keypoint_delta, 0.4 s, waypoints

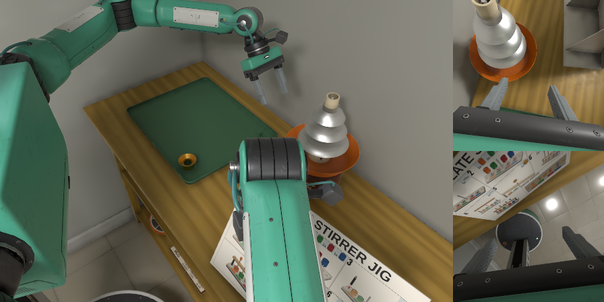R 47 524 289, 0 100 0, 29 0 -96, 110. L 122 582 805, 35 84 -41, -78 3 -62, 68. Camera 878, -1 71 71, 100 2 0

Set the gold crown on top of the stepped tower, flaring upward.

R500500500 L401580502493500495502501500
